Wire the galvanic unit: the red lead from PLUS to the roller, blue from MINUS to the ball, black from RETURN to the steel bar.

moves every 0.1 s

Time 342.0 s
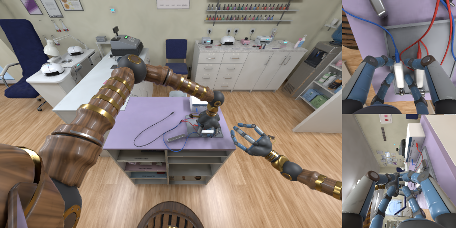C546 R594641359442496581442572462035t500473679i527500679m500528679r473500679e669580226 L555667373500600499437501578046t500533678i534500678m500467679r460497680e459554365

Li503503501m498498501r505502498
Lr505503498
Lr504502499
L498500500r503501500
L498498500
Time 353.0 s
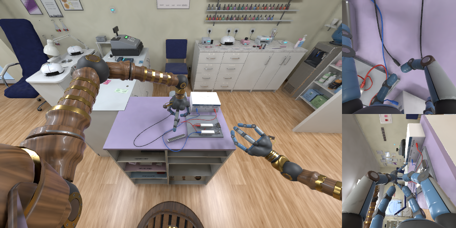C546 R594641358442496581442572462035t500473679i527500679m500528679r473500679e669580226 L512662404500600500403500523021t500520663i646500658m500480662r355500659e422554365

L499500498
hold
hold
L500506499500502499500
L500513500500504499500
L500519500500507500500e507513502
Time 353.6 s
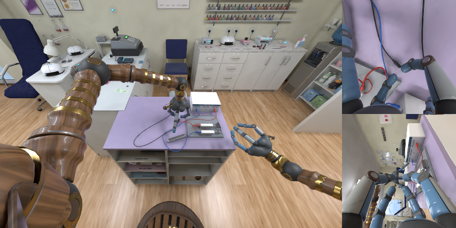C546 R594641359442496581442572462035t500473679i527500679m500528679r473500679e669580226 L512666404500600500404500527021t500520663i646500658m500480662r355500659e422557366

L500521500500508500500e507515502
L500518499e507513502
L500513499
L499508499
L498504499
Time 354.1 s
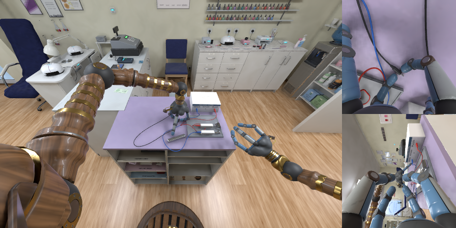C546 R594641358442496581442572462035t500473679i527500679m500528679r473500679e669580226 L513674404500600500405500533021t500520663i646500658m500480662r355500659e424561366

hold
L499500499500501500500
Lt500497500m500502501
Lt500495500m500504501
L499500499t500495500m500505500
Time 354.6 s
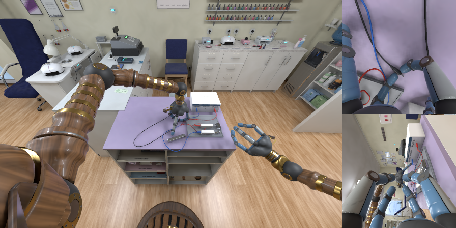C546 R594641359442496581442572462035t500473679i527500679m500528679r473500679e669580226 L513674404501600499406501533015t500517663i646500658m500482663r355500659e424562366

Lt500495500m500505500
Lt500495500m500505500
Lt500495500m500505500
Lt500499499m500502499
Lt500496497i497500502m500507495r501500500
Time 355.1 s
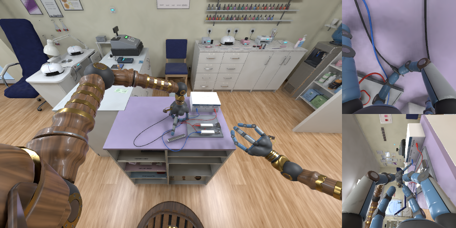C546 R594641359442496581442572462035t500473679i527500679m500528679r473500679e669580226 L513674404500600500406501533006t500512663i646500658m500487664r355500659e424562366

Lt500492494i493500506m500512491r505500504
Lt500490493i492500506m500515489r508500507
Li492500506m500514490r507500506
Li492500506r507500505
Li492500505r507500505
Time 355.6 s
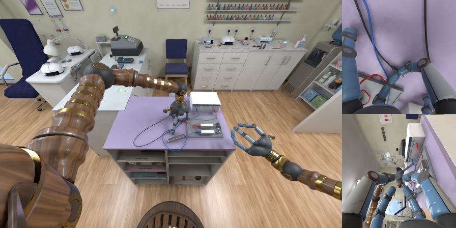C546 R594641359442496581442572462035t500473679i527500679m500528679r473500679e669580226 L513674405501600500406500533003t500511663i636500666m500488663r365500667e424562366

Li492500505r506500504
Li492500505
Li492500505
hold
Li492500505r503500502
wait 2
L499501499
L499499499i492500505
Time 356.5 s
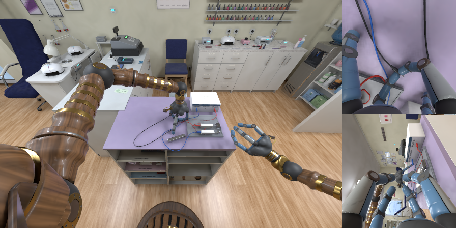C546 R594641359442496581442572462035t500473679i527500679m500528679r473500679e669580226 L513673405501600500406500533003t500511663i631500669m500488663r369500670e424561367

L498495498
L498489498i492500505
L499478499i491500505
R499498498 L500468499499500498500i492500504e495485498
R501497497 L500464499497499490500e477491495
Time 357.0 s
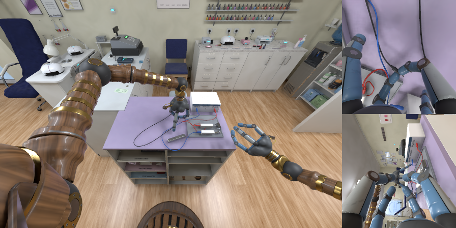C546 R594641358442496581442572462035t500473679i527500679m500528679r473500679e669580225 L513664404502600499406502533003t500511663i619500676m500488663r375500673e421556365

R505494495 L500464499493498481500e460507492
R512488490500501499500 L499469500491497474500e449523488
R517483488500503499500 L500474501490497470500e448539485
R503480503500506499500 L506478499490497468500e455554483
R485482520500508499500 L512482499491497469500e467560483
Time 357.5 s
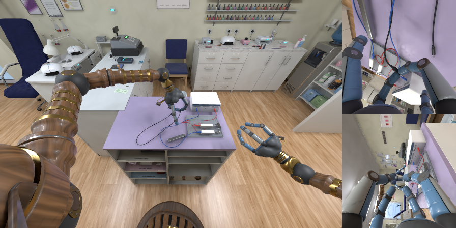C546 R600634357446497584441572465035t500473679i527500679m500528679r473500679e670575219 L516647404547587486416549525003t500511663i617500677m500488663r375500674e396570359

R475490528500508499500e495543501 L515489499492497472500e480560484
R472497528499507500500e495541514 L516495499493497475500e489553486
R469501527499506500500e495537523 L515498499494497477500e494550486
R467504526499505500500e493538528 L515500498494497477500e499558483
R465506526499504500500e493535534 L516500498494497476500e506564480
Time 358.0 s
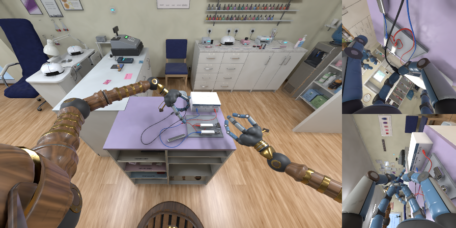C546 R587633371456498590438572471035t500473679i527500679m500528679r473500679e667595226 L525643403579558480443581514003t500511663i617500677m500488663r375500674e389598350

R464508526499503500500e492529540 L518502497495497475500e513566478
R464511527499502500500e492522548 L519503496495497474500e520566476
R463513528499502501500e491515553 L520503497495497474500e528564475
R466513526499501501500e489513550 L522503497495497477500e533555478
R470512521 L524503496496498481500e534543483
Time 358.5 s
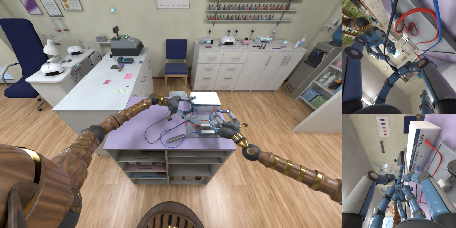C546 R567639387459500591436571472035t500473679i527500679m500528679r473500679e662607250 L539642402597511481489599502003t500511663i617500677m500488663r375500674e400630338

R479508513 L520502496498498488500e526526491
R488504507 L513501496499499495500
R494501502 L505499497
hold
hold
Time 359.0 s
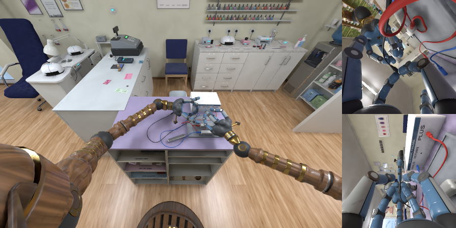C546 R561641392460500591435571472035t500473679i527500679m500528679r473500679e659609258 L545642401598500482500600500003t500511663i617500677m500488663r375500674e407637335

R499500500
hold
hold
hold
R492499500
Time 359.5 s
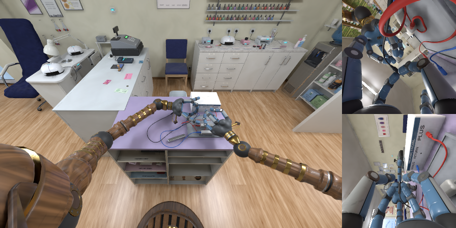C546 R560642392460500591435571472035t500473679i527500679m500528679r473500679e659609258 L545643401598500482500600499003t500511663i617500677m500488663r375500674e407637335

R483500502
R473501505500501500500
R468500506
R472499505
R480499503
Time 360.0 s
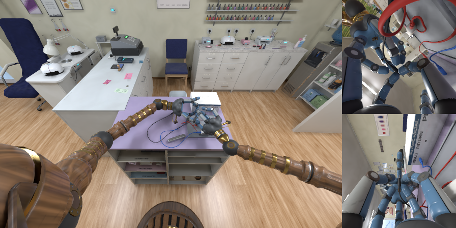C546 R548642395460500592435571472035t500473679i527500679m500528679r473500679e655611269 L545643401598500482500600499003t500511663i617500677m500488663r375500674e407637335

R487499500
R493499499
R497499499
hold
hold
Rt500505500i495500500m500494500r504500500
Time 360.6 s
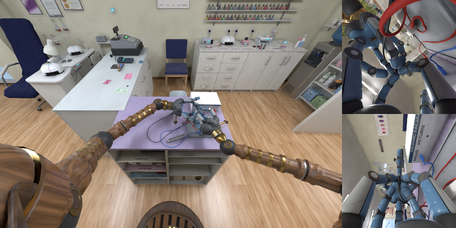C546 R544642395460500592435571472035t500473679i527500679m500527679r473500679e653612272 L545643401598500482500600499003t500511663i617500677m500488663r375500674e407637335

hold
Rt500505500i495500500m500494499r504500500
Rt500505500i495500500m500494499r505500500
Rt500505500i495500500m500494500
Rt500505500i495500500r505500500
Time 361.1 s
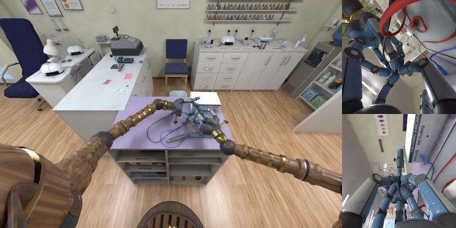C546 R544642395460500592435571472017t500481679i519500679m500518679r479500679e653612272 L545643401598500482500600499003t500511663i617500677m500488663r375500674e407637335

Rt500505500i495500500m500495500r505500500
Rt500505500i494500500m500494500r505500500
Rt500505500i494500500m500494500r505500500
Rt500505500i493500499m500499499r505500500
Ri491500498r503500500
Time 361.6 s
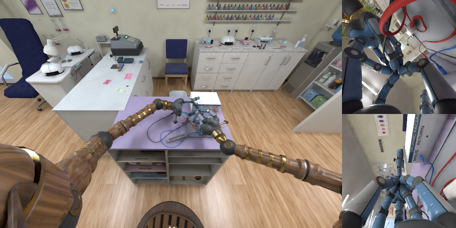C546 R544642395460500592435571472008t500487680i516500681m500514680r484500680e653612272 L545642402598500482500600499003t500510662i617500677m500488663r375500674e407637335

Rt500500499i490500497r500500499
Ri489500499
R498499500i488500499
Ri488500497
Rt500504498i488500491m500494497r508500496
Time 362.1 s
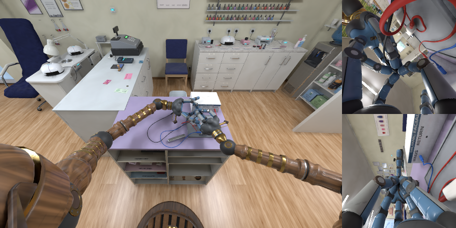C546 R545642395461500592435571472008t500487679i511500684m500515679r482500680e653612272 L544642402598500482500600500003t500510662i617500677m500488663r375500674e407637335

Rt500508496i483500488m500489494r514500493
Rt500510494i479500484m500485491r518500490
Rt500509495i478500486
Rr516500491
Rm499488493
hold
hold
hold
Lt500493495i499500500m499514489
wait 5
Lm499515489
hold
Lt500495497m499511492r497500498
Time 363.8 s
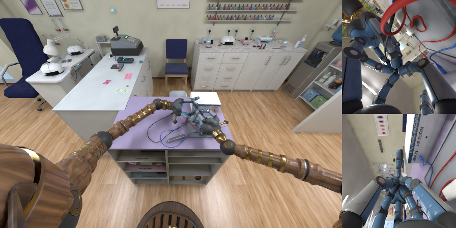C546 R545643395461500592435571472002t500490677i512501682m501512677r485500679e653612273 L544642402598500482499600499003t500510662i616500677m500488663r375500674e406637335

Lt500498499m500504498r499500499
Lt500501500m500499500r499500500
Lt500502500
Lt500503500m500499499r498500499
Rt500506497i484499491m499490495r514500493 Lt500503500m500499499
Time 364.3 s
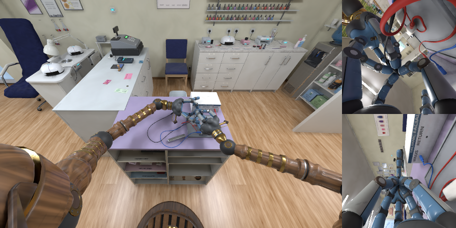C546 R545642395461500592435571472002t500490677i509501680m501512677r485500679e653612273 L544642402598500482500600499007t500512662i616500677m500485663r375500674e407637335

Rt500507496i483499490m499488494r515500492 Lt500507501i509500496m500495500r494500496
Ri482499489m499488493r516501491 Lt500512501i519500490m500490499r489500493
Rt500507496i484499490m499490494r514501492 Lt500510501i520500488m500490499r487500490
Rt500505497i487500492m499492496r512501494 Lt500505501i517500488m500495500r487500490
Lt500500501i513500490m500500501r491500492
